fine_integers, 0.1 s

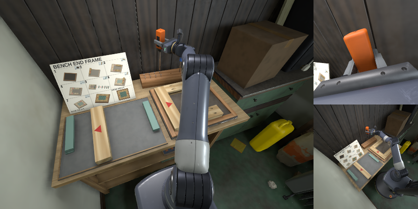R 822 -187 306, 91 41 0, 41 -91 0, 42. Base. Head -20 49. Camera 16 125 680, 62 -23 -75, -35 -94 0
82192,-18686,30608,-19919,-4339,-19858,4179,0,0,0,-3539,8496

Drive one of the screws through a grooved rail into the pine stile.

82213,-18681,29986,-19911,-4334,-19863,3186,-16,-12,-2,-3521,8475
